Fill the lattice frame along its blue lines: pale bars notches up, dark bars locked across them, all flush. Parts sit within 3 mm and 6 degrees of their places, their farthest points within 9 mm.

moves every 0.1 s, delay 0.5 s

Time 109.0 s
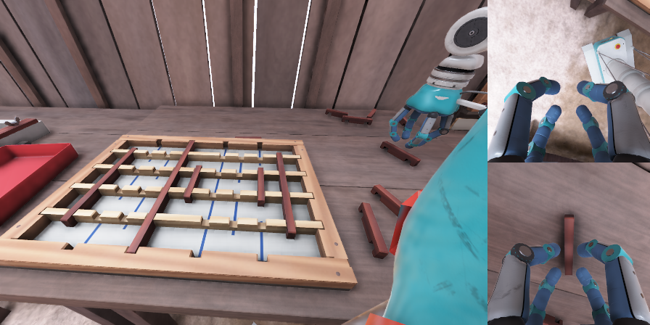C537 R602557345500600500410500545032t500477623i522500623m500522623r478500623e613438315 L392513235500600501538500592031t500522623i522500623m500478623r478500623e380454163 E457538

R500503501t500505500i495500500r505500500
R500501500t500505500i495500500m500495500r505500500
Rt500505500i495500500m500495500r505500500
Rt500505500i495500500m500495500r505500500
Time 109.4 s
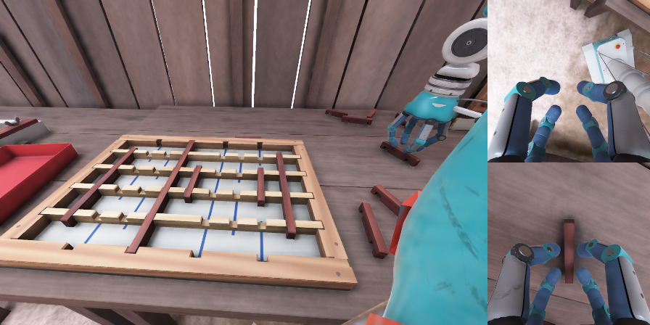C537 R603561345500600500411500545032t500477623i522500623m500522623r478500623e614441316 L392513235500600501538500592031t500522623i522500623m500478623r478500623e380454163 E457538

Rt500505498i493500497m500493497r507500497
Rt500514491i479500487m500479487r521500487
R501495499t500523484i468500476m500469476r532500476
R501489499t500524482i466500472m500467473r533500473
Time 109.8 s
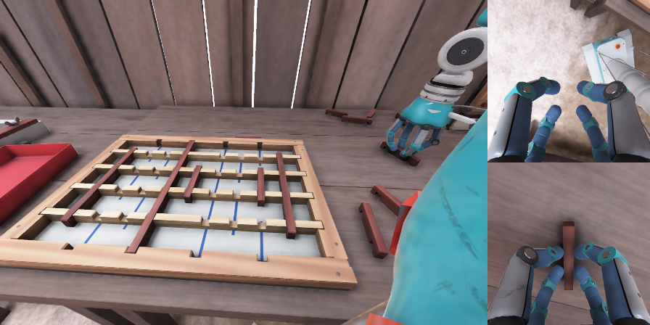C537 R603564345500600500411500545021t500483623i517500623m500518623r482500623e614443317 L392513235500600501538500592031t500522623i522500623m500478623r478500623e380454163 E457538

R500481500t500522484i468500474m500468474
R499476500
R492477499
R483480497499502500500
R468486494499504500500
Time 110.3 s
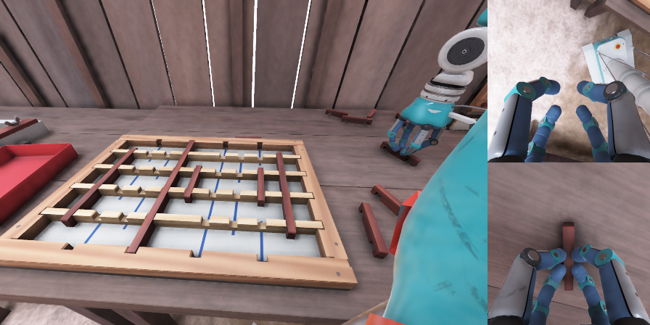C537 R603563345500600500411500545013t500488622i513500622m500514622r486500623e614443317 L392513235500600501538500592031t500522623i522500623m500478623r478500623e380454163 E457538

R456490493500504500500e500501501
R447495491500505500500
R442498491500506500500
R440500490500507500500
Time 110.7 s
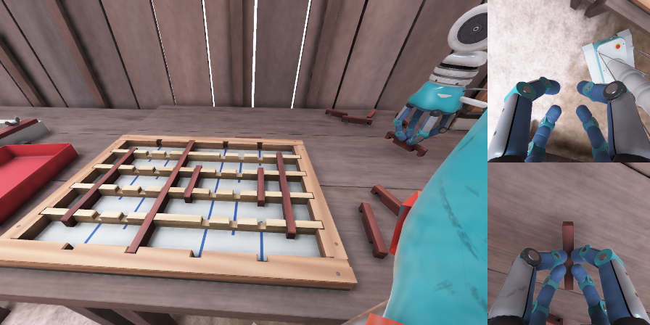C537 R601555345500600500411500545013t500488622i513500622m500514622r486500623e613436314 L392513235500600501538500592031t500522623i522500623m500478623r478500623e380454163 E457538

R440500491500507501500
R440499491500507501500
R441499491500507500500
R441499490500506500500
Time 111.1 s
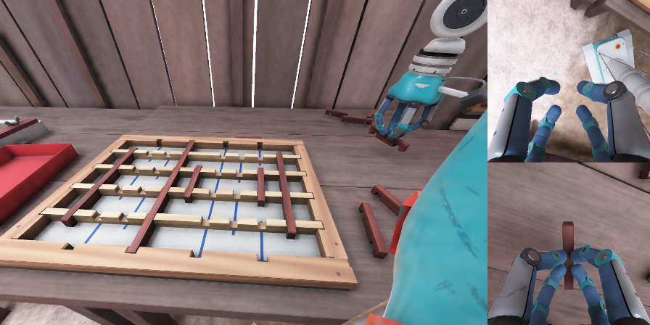C537 R581550342500600500414501552013t500488622i513500622m500514622r486500623e613438316 L392513235500600501538500592031t500522623i522500623m500478623r478500623e380454163 E457538

R440499490500506501500
R440500491500507501500e464550528
R441500491500507500500e456546526
R441502490500506500500e449541523
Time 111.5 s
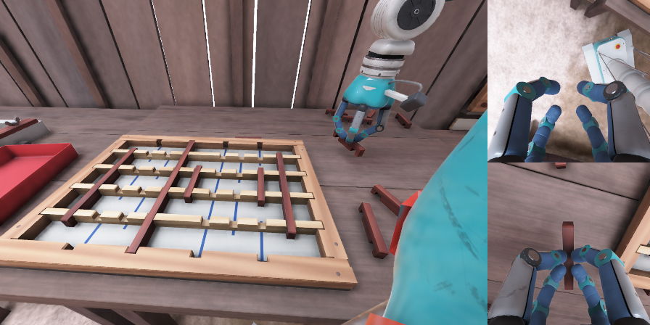C537 R555550338500600500420500560013t500488622i513500622m500514622r486500623e610455326 L392513235500600501538500592031t500522623i522500623m500478623r478500623e380454163 E457538

R442504491500506500500
R448504492500505500500
R457504493500504500500
R471504494500503501500
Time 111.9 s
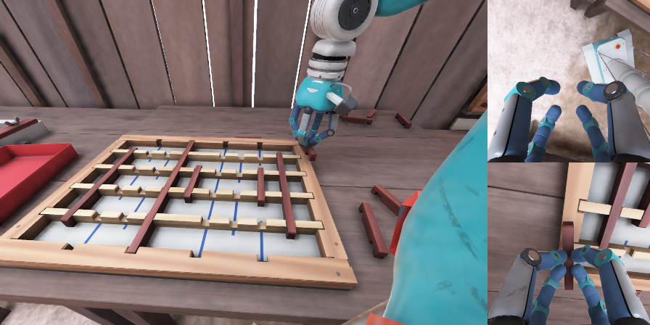C537 R529551334500600500426500567013t500488622i513500622m500514622r486500623e596476338 L392513235500600501538500592031t500522623i522500623m500478623r478500623e380454163 E457538

R483502496500502501500
R493500498
R498499499
hold
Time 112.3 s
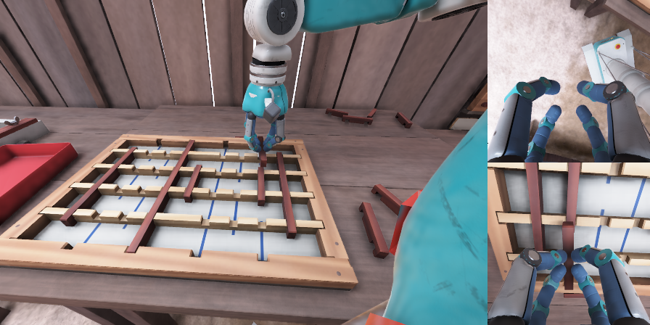C537 R508552331500600500431500572013t500488622i513500622m500514622r486500623e579487343 L392512235500600501538500592031t500522623i522500623m500478623r478500623e380454163 E457538

hold
R501499500
hold
R502499501
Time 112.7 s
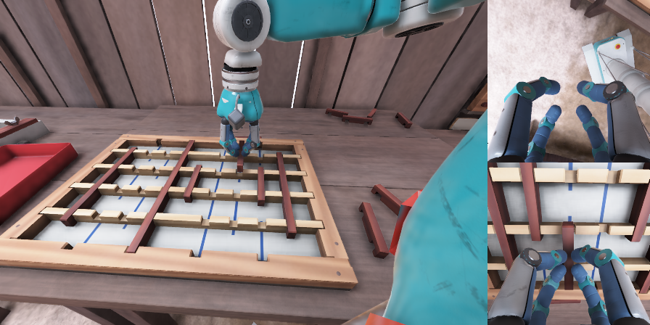C537 R499553329500600500433500574013t500488622i513500622m500514622r486500623e570491344 L392512235500600501538500592031t500522623i522500623m500478623r478500623e380454163 E457538

hold
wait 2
R499500498499502499500
R498501497498503499500
R499501498
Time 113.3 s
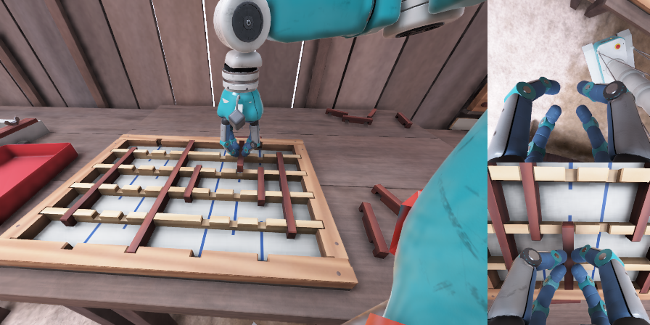C537 R499553330500600500433500574013t500488622i513500622m500514622r486500623e570491344 L392512235500600501538500592031t500522623i522500623m500478623r478500623e380454163 E457538

R500502499
R501506499
R501509499
R500510500
R500510500
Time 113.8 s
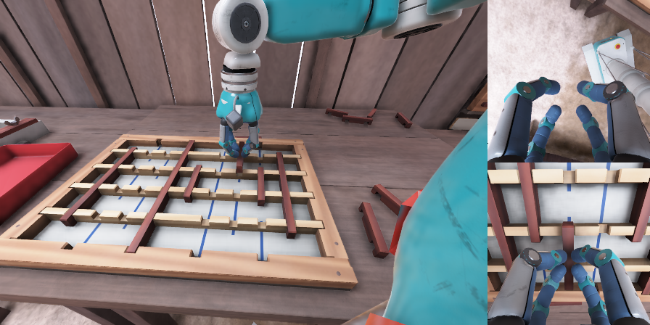C537 R499554329501600498435502576013t500488622i513500622m500514622r486500623e570492344 L392512235500600501538500592031t500522623i522500623m500478623r478500623e380454163 E457538

R501511499
R501510499
R501507500
hold
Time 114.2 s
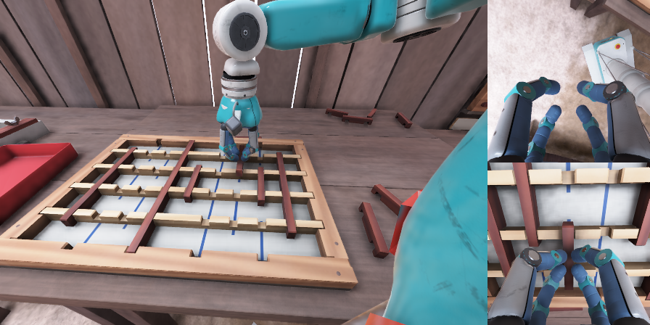C537 R499557329501600498435502576013t500488621i513500622m500514622r486500623e570493343 L392512235500600501538500592031t500522623i522500623m500478623r478500623e380454163 E457538

hold
R500503500t500521485m500468475r532500474
R500500500t500515490i476500483m500476483r525500482
Rt500502498i493500495m500492495r508500495
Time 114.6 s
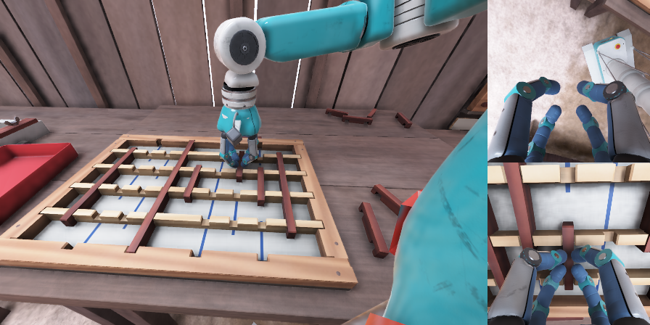C537 R499560329500600498435502576013t500488621i513500622m500514622r486500622e569495343 L392512235500600501538500592031t500522623i522500623m500478623r478500623e380454163 E457538

Rt500493501i506500500m500506500r495500500
Rt500491502i508500501m500508501r493500501
R501499500t500490503i509500502m500509502r492500502
Ri506500502m500506502r493500502
R500495499t500498501i502500501m500502501r497500501
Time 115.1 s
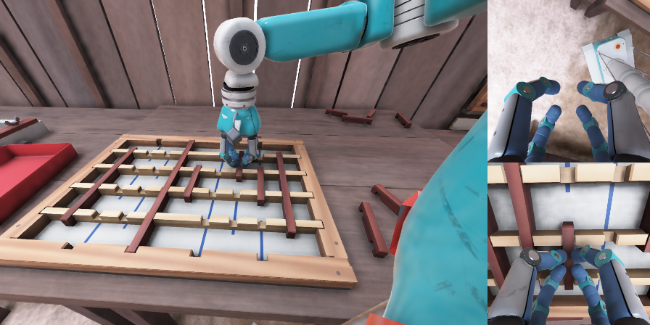C537 R499560329501600498435502576013t500488621i513500622m500514622r486500622e569495343 L392512235500600501538500592031t500522623i522500623m500478623r478500623e380454163 E457538

R500491498t500499500r500500499
R500485499m500499500
R502482500t500499500i501500500m500501500r499500500
R509485501500501500500t500499500
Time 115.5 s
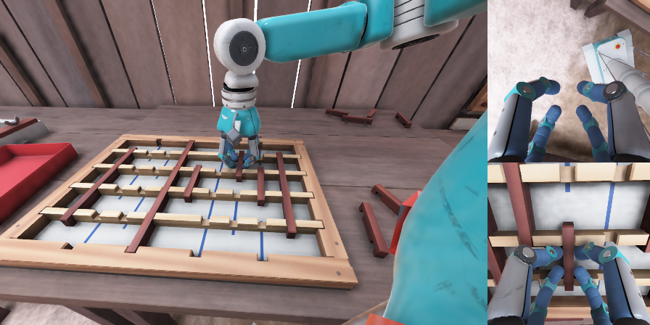C537 R499561329501600498435502576026t500480623i519500623m500520623r481500623e569495343 L392512235500600501538500592031t500522623i522500623m500478623r478500623e380454163 E457538

R517491502
R532496504500502500500
R544498505500503500500
R554498505500504500500
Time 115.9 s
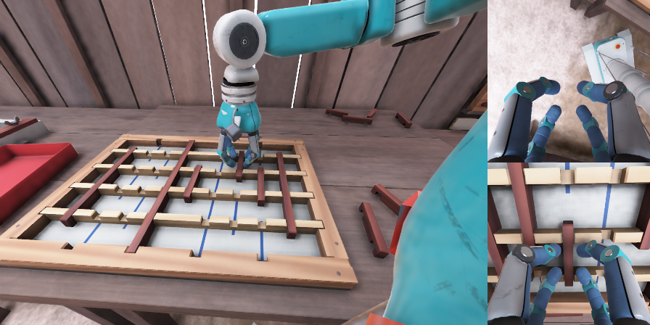C537 R499558329501600498435502576030t500478623i521500624m500522624r479500623e569494343 L392512235500600501538500592031t500522623i522500623m500478623r478500623e380454163 E457538

R558498503500504500500
R560498501501504500500
R560499499501504499500
R559499497500505500500
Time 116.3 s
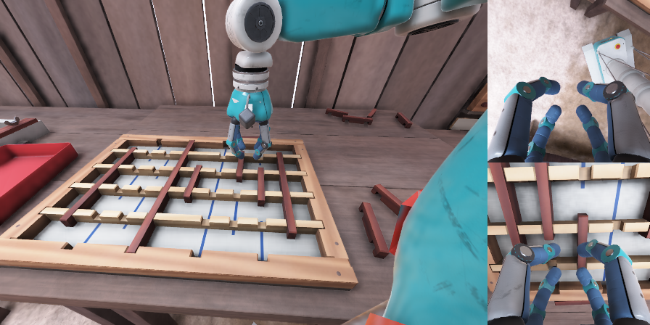C537 R506554330500600498436502577032t500478623i522500624m500523624r478500623e577489343 L392512235500600501538500592031t500522623i522500623m500478623r478500623e380454163 E457538

R559499495500505500500
R560499493500504500500
R559498491500504500500
R558498488500504500500
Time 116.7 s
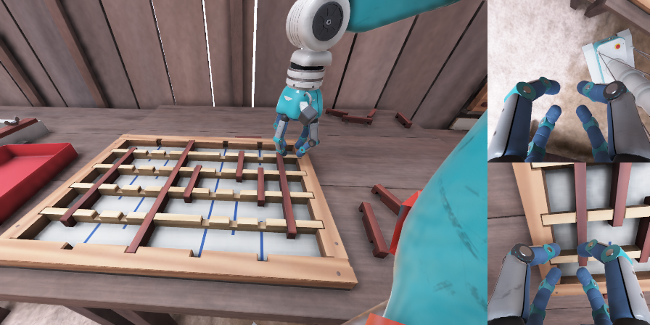C537 R530554332500600499441501581032t500478623i522500624m500523624r478500623e599476336 L392512235500600500538500592031t500522623i522500623m500478623r478500623e380454163 E457538

R557499486501504500500
R557499484501504500500
R556499482500504500500e496473484
R556501480500505500500
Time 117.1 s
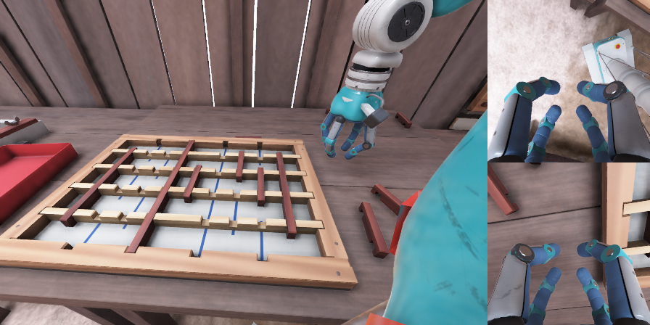C537 R555554330500600499447501585032t500478623i522500624m500523624r478500623e612454325 L392512235500600500538500592031t500522623i522500623m500478623r478500623e380454163 E457538

R554503479500504500500
R548504479500504500500
R538505481500503500500
R527504486500502500500
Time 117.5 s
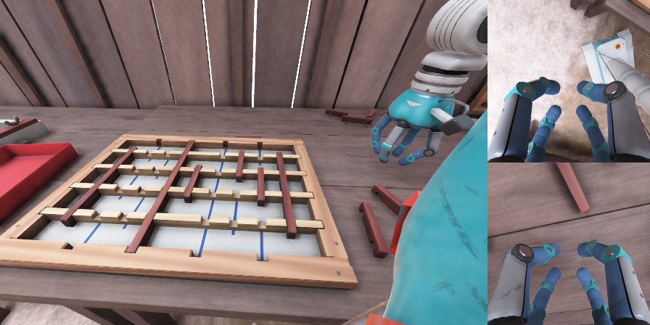C537 R583554323500600500453500588032t500478623i522500624m500523624r478500623e610432313 L392512235500600501538500592031t500522623i522500623m500478623r478500623e380454163 E457538

R517503491500502500500
R508501495
hold
hold
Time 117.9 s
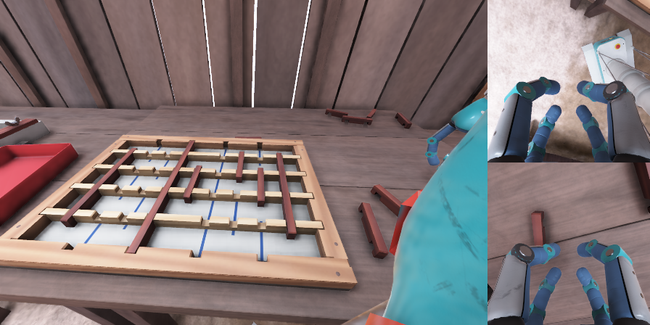C537 R603555315500600500457500590032t500478623i522500624m500523624r478500623e611429310 L392513235500600501538500592031t500522623i522500623m500478623r478500623e380454163 E457538

hold
hold
hold
R499499500
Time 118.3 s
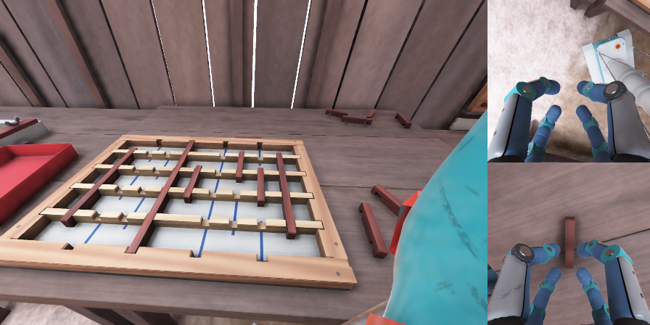C537 R611557311499600500460500591032t500478623i522500624m500523624r478500623e615430307 L392513235500600501538500592031t500522623i522500623m500478623r478500623e380454163 E457538

hold
hold
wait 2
R499499500
R499505500
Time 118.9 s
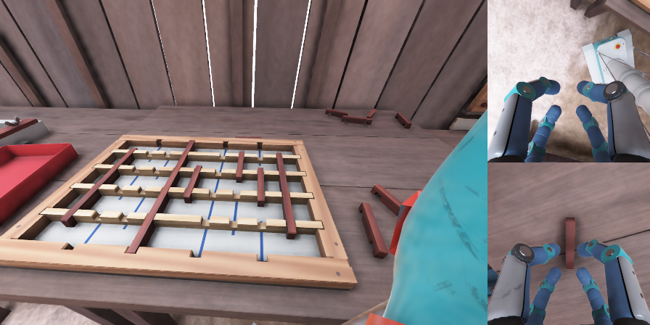C537 R611557311500600500460500592032t500478623i522500624m500523624r478500623e615430307 L392513235500600501538500592031t500522623i522500623m500478623r478500623e380454163 E457538

R500511500
R500513500
R500511500t500505500i495500500m500495500r505500500
R500507500i494500500m500494500r506500500
R501503500t500506500i494500500m500494500
Rt500506500i494500500m500494500r506500500
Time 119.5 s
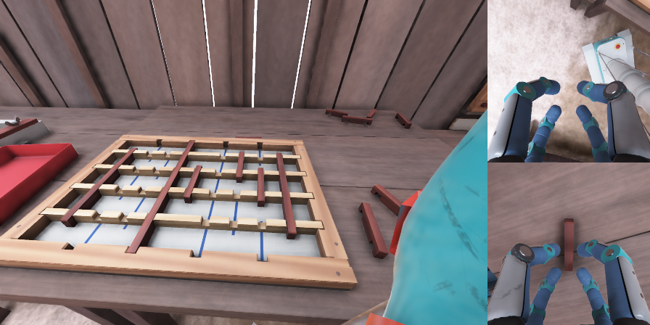C537 R610559311500600500460500592032t500478623i522500624m500523624r478500623e615431307 L392513235500600501538500592031t500522623i522500623m500478623r478500623e380454163 E457538

Rt500505500i494500500m500494500r506500500
Rt500501499i499500499m500493499r506500499
Rt500506497i490500495m500490495r509500495
Rt500516490i476500485m500477485r522500485
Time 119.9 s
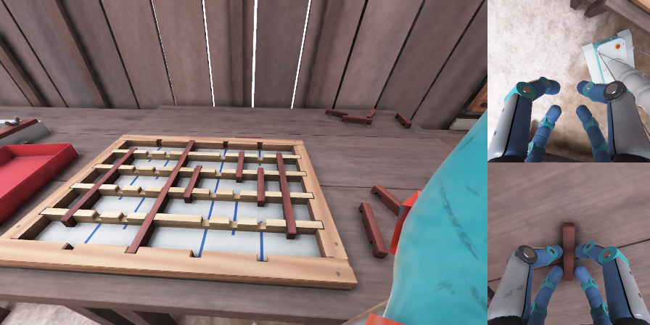C537 R610563311500600500460500591024t500482623i519500624m500519624r481500624e618437308 L392513235500600501538500592031t500522623i522500623m500478623r478500623e380454163 E457538

R500495499t500523485i468500476m500469475r531500476
R500489500t500518489i473500481m500473480r527500481
R500481501t500519488i473500480m500472479r528500479
R499476501i472500479m500471478r529500478
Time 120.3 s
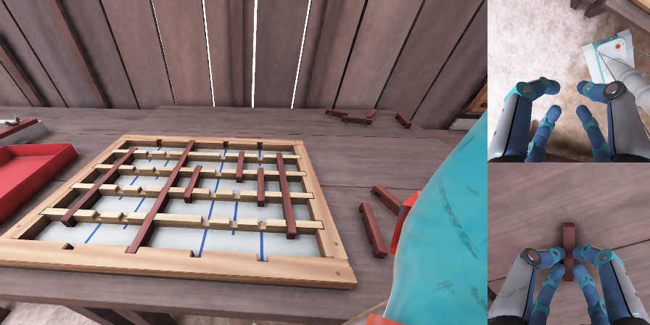C537 R610563311500600500460500591018t500484624i516500624m500515625r485500624e618437308 L392513235500600501538500592031t500522623i522500623m500478623r478500623e380454163 E457538

R493476503t500520487i471500478m500470477r530500477
R485480508500499500500t500521486i470500477m500470476r531500476
R472485515500497500500t500521485i469500475m500469475r532500475
R459490521500495500500t500522485i468500475m500468474r533500474
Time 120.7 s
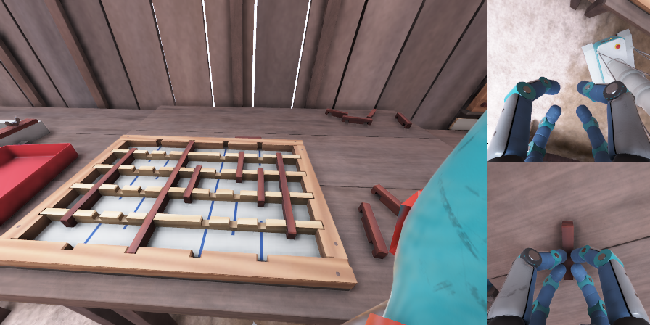C537 R610559311500600500460500591012t500488622i513500622m500513623r486500623e616433307 L392513235500600501538500592031t500522623i522500623m500478623r478500623e380454163 E457538

R450495524500495500500t500523484i467500473m500467472r534500472
R446498524500495500500e494509514
R443499524501494500500e506517511
R443499523501494501500
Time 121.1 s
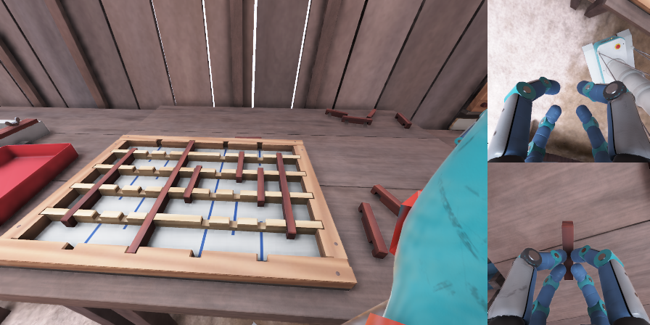C537 R604551315500600500458500591012t500488622i513500622m500513623r486500623e607424309 L392513235500600501538500592031t500522623i522500623m500478623r478500623e380454163 E457538

R443499521500495501500
R442499521500495501500
R442499520501495500500
R443499518501495500500
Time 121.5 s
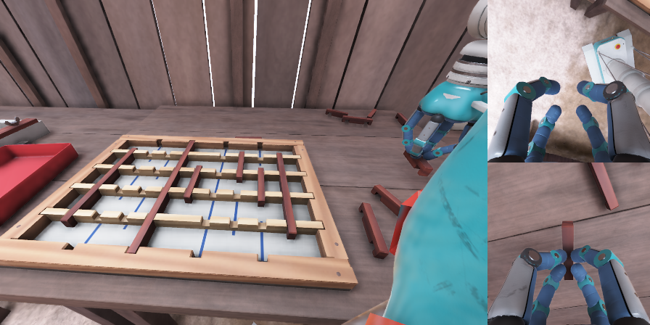C537 R582550325501600500451500587012t500488622i513500622m500513623r486500623e604427316 L392513235500600501538500592031t500522623i522500623m500478623r478500623e380454163 E457538

R443499516500495500500e492585524
R442500514500494500500
R440501512500494500500
R442503511501495500500
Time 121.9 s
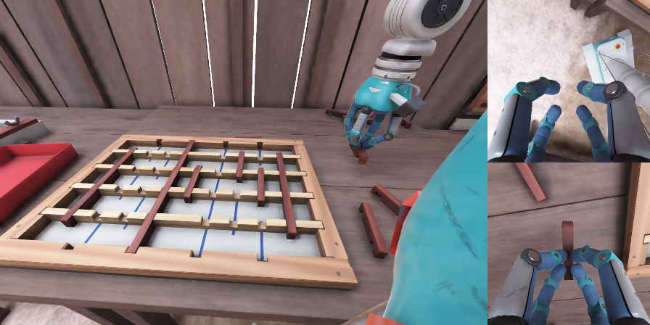C537 R557550334500600500445500583012t500488622i513500622m500513623r486500623e612450323 L392513235500600501538500592031t500522623i522500623m500478623r478500623e380454163 E457538

R449505508501496500500
R458505506500496500500
R471503504500497500500
R482502502
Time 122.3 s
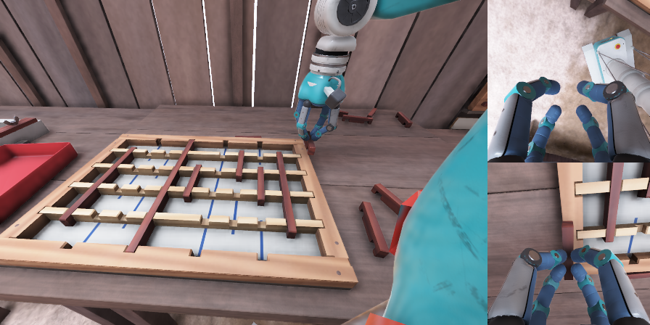C537 R535549339500600500439500579012t500488622i513500622m500513623r486500623e608476330 L392512235500600501538500592031t500522623i522500623m500478623r478500623e380454163 E457538

R493501500
hold
hold
hold
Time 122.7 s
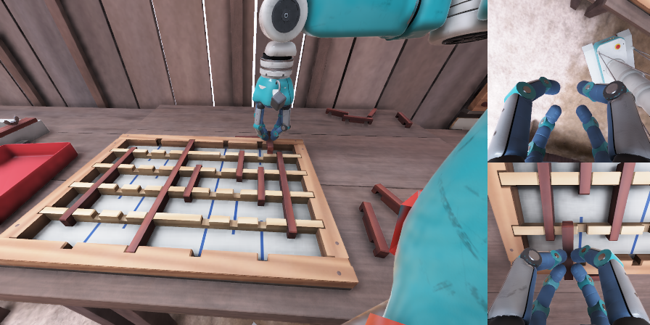C537 R514552343500600500434500575012t500488622i513500622m500513623r486500623e588493338 L392512235500600501538500592031t500522623i522500623m500478623r478500623e380454163 E457538

hold
R500501499504501501500
R500503498508502501500
R500505497506501500500
R500505498
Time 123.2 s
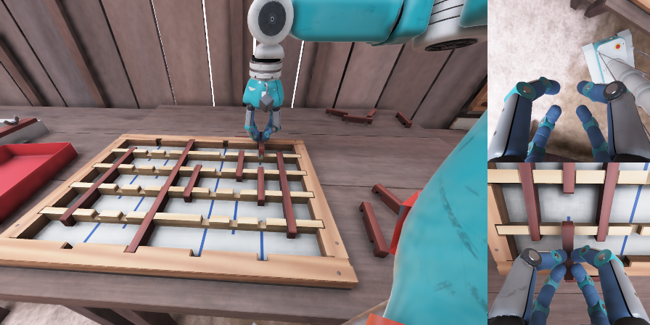C537 R511552343500600500434500575012t500488622i513500622m500513623r486500623e583496339 L392512235500600501538500592031t500522623i522500623m500478623r478500623e380454163 E457538

R501507500
R501508500
R501509500498500500500
R501512501495500500500
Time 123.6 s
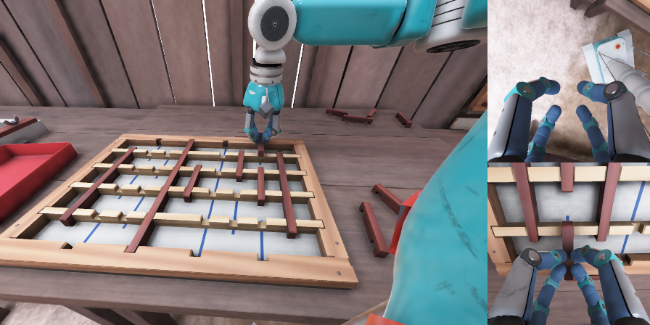C537 R511554343500600507435494576012t500488622i513500622m500513623r486500623e584497339 L392512235500600501538500592031t500522623i522500623m500478623r478500623e380454163 E457538

R501517502494500500500
R500515502496500500500
R501508500498500500500
hold
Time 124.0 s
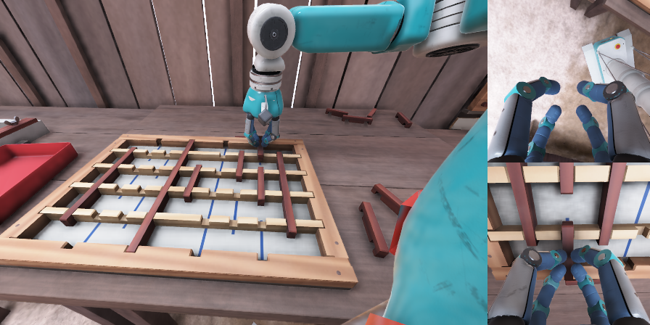C537 R511556343500600508435494576012t500488622i513500622m500513623r486500623e584498338 L392512235500600501538500592031t500522623i522500623m500478623r478500623e380454163 E457538

hold
hold
R501510499
R501511500
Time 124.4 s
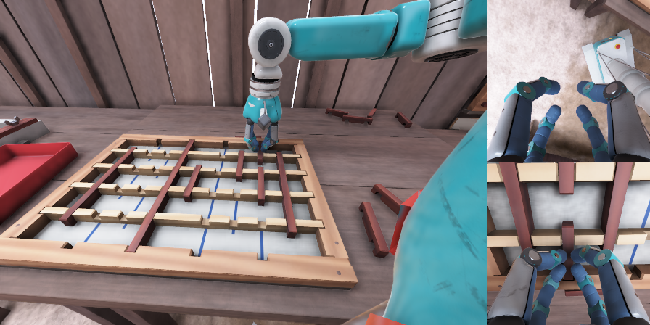C537 R511560344499600502435498576012t500488622i513500622m500513623r486500623e583500338 L392512235500600501538499592031t500522623i522500623m500478623r478500623e380454163 E457538

hold
hold
R501506499m500467473r534500473
R501501499t500516489i475500482m500475482r526500481
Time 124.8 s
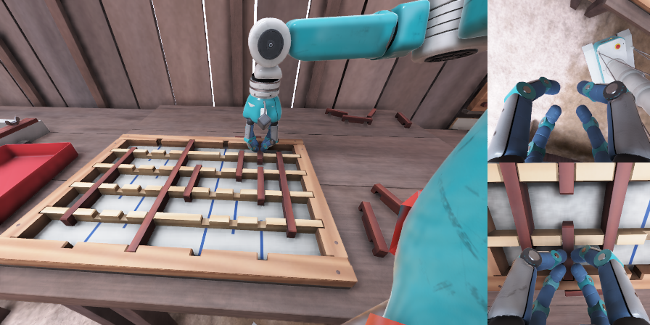C537 R511560344499600502435498576012t500488622i513500622m500513623r486500623e583500338 L392512235500600501538499592031t500522623i522500623m500478623r478500623e380454163 E457538

R501500499t500503497i492500494m500492494r509500494
Rt500493501i506500500m500506500r495500500
Rt500491502i509500501m500508501r493500501
Rt500490503i510500502m500510502r492500501
R500498500t500494501i506500501m500506501r495500501
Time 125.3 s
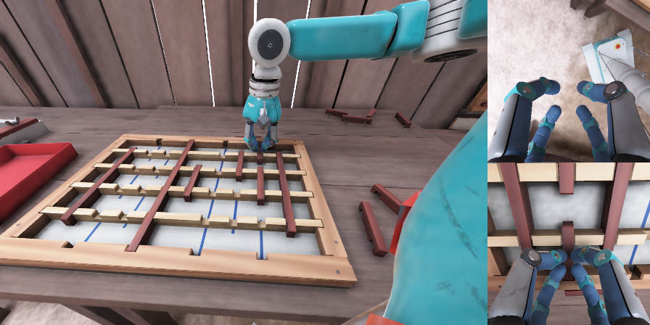C537 R511560344500600502435498576012t500488622i513500622m500513623r486500623e583500338 L392512235500600501538500592031t500522623i522500623m500478623r478500623e380454163 E457538

R500495500i502500500m500502500r498500500
R501492499
R501486499t500499500
R501482500t500501500
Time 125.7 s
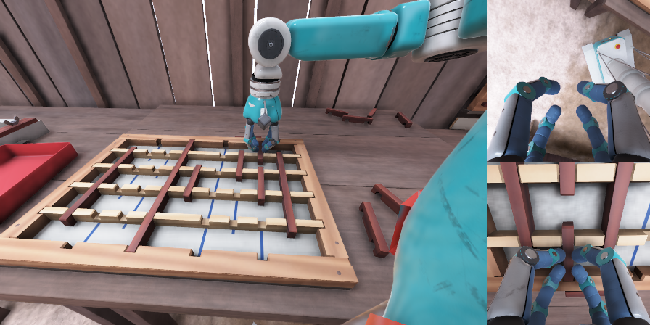C537 R511560343500600501435499576020t500483622i516500622m500516622r483500622e583500338 L392512235500600501538500592031t500522623i522500623m500478623r478500623e380454163 E457538

R506487504500497500500
R515495509500494500500
R528499516500489500500t500501500
R539500522500483500500
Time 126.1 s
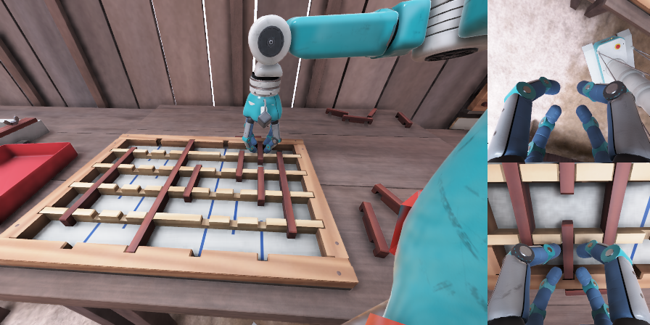C537 R511558343500600501435499576031t500477623i521500623m500521623r479500623e584498338 L392512235500600501538500592031t500522623i522500623m500478623r478500623e380454163 E457538

R547499526500480500500
R551499529500478500500
R552498530500477500500
R552498530500477499500
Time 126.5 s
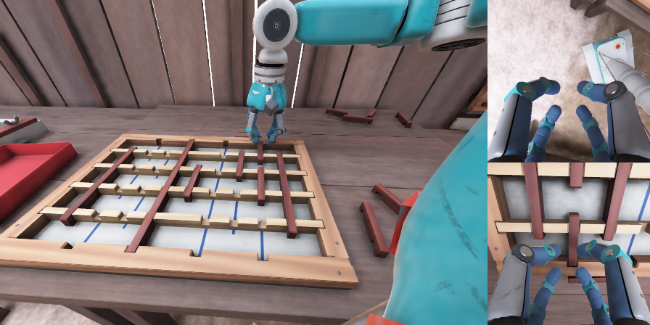C537 R514554345500600501432499573030t500478623i521500623m500521623r479500623e587495338 L392512235500600501538500592031t500522623i522500623m500478623r478500623e380454163 E457538

R552498530501477499500
R551499530501477500500
R551499530500477500500
R552498531500477499500
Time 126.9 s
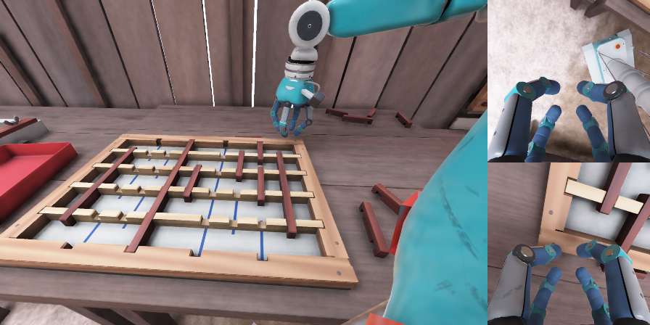C537 R533555356499600500414499552029t500479623i521500623m500521623r479500623e600484334 L392512235500600501538500592031t500522623i522500623m500478623r478500623e380454163 E457538

R552499530500477499500
R552500530500477499500
R552501530500477499500
R551502530501477499500
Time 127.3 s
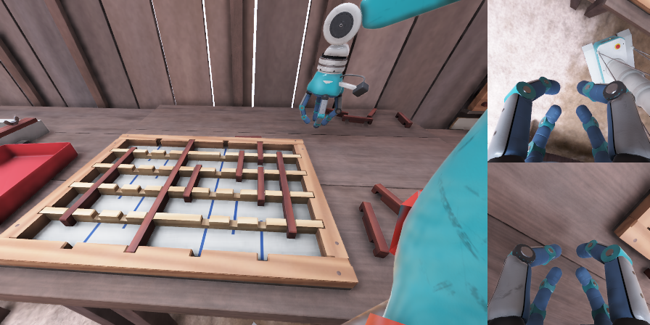C537 R557555371499600500401499517029t500479623i521500623m500521623r479500623e610471328 L392512235500600501538500592031t500522623i522500623m500478623r478500623e380454163 E457538

R545504526501480499500
R537504522500483499500
R526503515500488500500
R516502509500493500500
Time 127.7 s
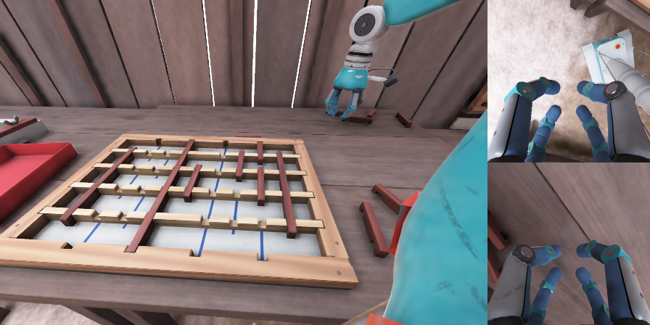C537 R577555382500600500401500488029t500479623i521500623m500521623r479500623e612469327 L392512235500600501538500592031t500522623i522500623m500478623r478500623e380454163 E457538

R508500504
R502499501501499499500
hold
hold
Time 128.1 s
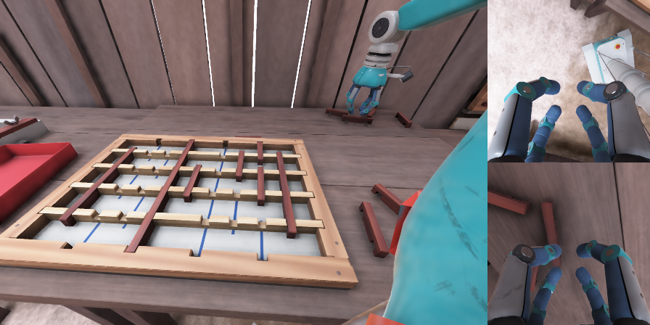C537 R597557395500600500409500458029t500479623i521500623m500521623r479500623e610477328 L392512235500600501538500592031t500522623i522500623m500478623r478500623e380454163 E457538

R502497499
R503497499
R503502499500501500500
R502509499
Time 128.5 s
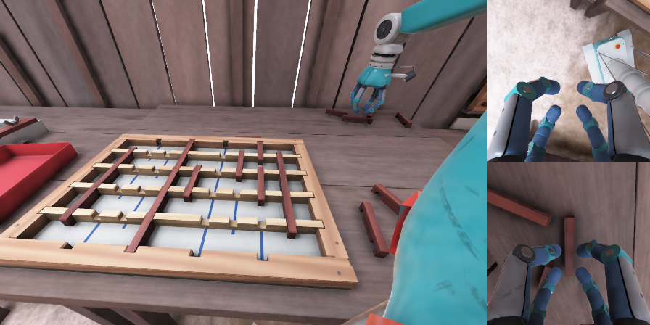C537 R600558396500600500411500454029t500479623i521500623m500521623r479500623e609478329 L392512235500600501538500592031t500522623i522500623m500478623r478500623e380454163 E457538

R501512499e496506503
R500511500t500504500i497500500m500496500r504500500
R500507500t500505500i496500500m500495500r505500500
R500505499t500505500i496500500r505500500
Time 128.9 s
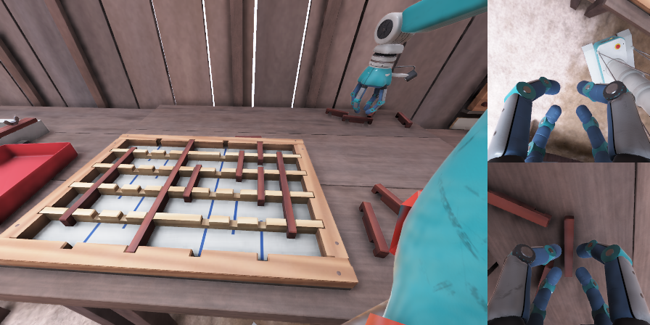C537 R600557396500600500411500454029t500479623i521500623m500521623r479500623e610478328 L392512235500600501538500592031t500522623i522500623m500478623r478500623e380454163 E457538

Rt500505500i496500500m500495500r505500500
Rt500505500i496500500m500495500r505500500
Rt500499500i495500500m500499500r505500500
Rt500505497i492500497m500492496r509500496
